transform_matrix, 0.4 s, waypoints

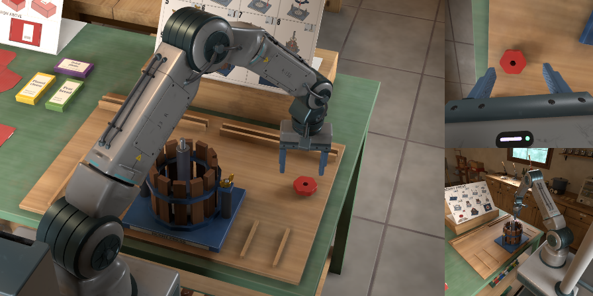R 570 -262 88, 0 0 -100, -26 97 1, 77. Base. Camera -614 -482 1186, 71 25 -66, 33 -94 1
matrix: -0.966 -0.259 -0.004 0.570 -0.259 0.966 0.005 -0.262 0.003 0.006 -1.000 0.088; gripper: 0.077
base: 0.000 0.000 0.000

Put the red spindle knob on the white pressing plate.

matrix: -0.966 -0.260 0.004 0.578 -0.260 0.966 0.000 -0.273 -0.003 -0.001 -1.000 0.063
